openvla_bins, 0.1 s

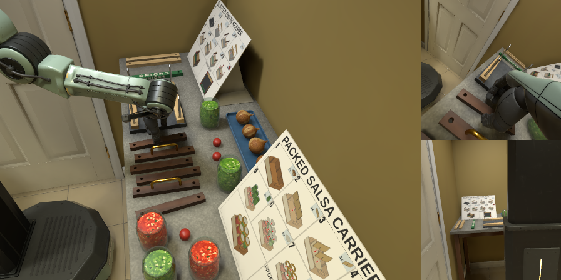R -184 -16 998, -2 74 68, -31 -65 70, 35, tips 19 29 149, 31 83 150, 8 83 150, -13 48 80. Base. Camera 711, 2 -73 -68

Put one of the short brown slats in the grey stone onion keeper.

128 132 130 128 128 128 78 128 128 128 128 128 128 128 128 128 128 128 128 128 128 128
